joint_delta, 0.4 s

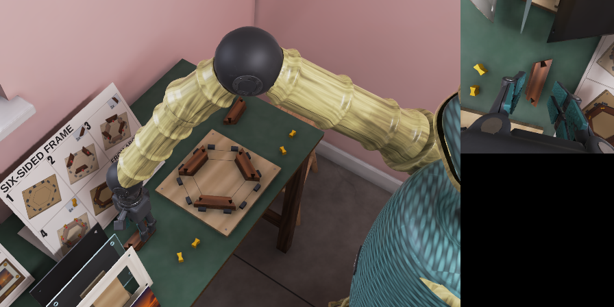R joints 129 -15 9 97 5 -30 -63, 752 -16 65, 1 0 -100, 97 -24 1, 52. Torso joints 655. Base. Camera 291 537 1314, 20 -56 -81, -94 -34 0

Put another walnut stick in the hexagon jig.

R474498496493496518501501 B500500500
